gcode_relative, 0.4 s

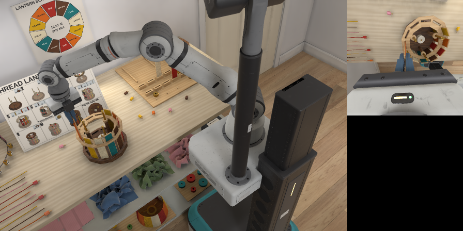R 428 537 237, 0 0 -100, 10 -99 0, 4. Base. Camera -519 619 1092, 61 -33 -72, -56 -83 -9

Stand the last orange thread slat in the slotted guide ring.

G91 G1 X0.0 Y0.1 Z-57.3 A0.0 B0.0 C0.0 S0.0
